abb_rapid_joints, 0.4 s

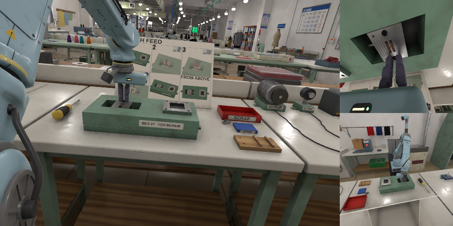R joints -15 41 -25 91 3 62 -31, 617 -15 77, 0 0 -100, 5 100 0, 7. Torso joints 436. Base. Camera -56 -173 298, 93 -1 -36, 3 -100 8
MoveAbsJ [-14.6,40.5,-25.2,90.7,3.2,62.4,-31.2], vmax, fine, tool0;
g_MoveTo 7.4;
Set_torso [436.1];
Set_base [0.0,0.0,0.0];

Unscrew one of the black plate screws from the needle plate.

MoveAbsJ [-4.6,38.0,-9.6,91.7,-8.5,59.2,-74.8], vmax, fine, tool0;
g_MoveTo 0.0;
